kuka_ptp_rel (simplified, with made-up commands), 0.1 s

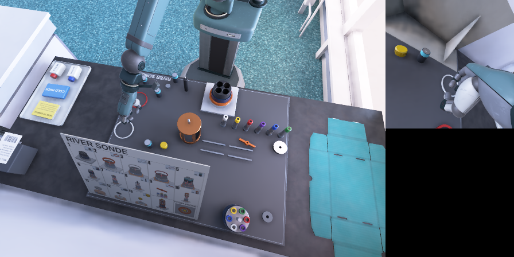R joints 14 40 88 15 -1, 707 -141 58, -1 -1 -100, 98 -22 0, 8, tips 18 31 106, 18 63 107, 6 43 74. Torso joints 484. Base. Camera 909 216 732, -33 -15 -93, -36 93 -2

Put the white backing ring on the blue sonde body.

PTP_REL {A1 0.54, A2 1.79, A3 -1.95, A4 0.20, A5 0.40}
GRIP(7.8)
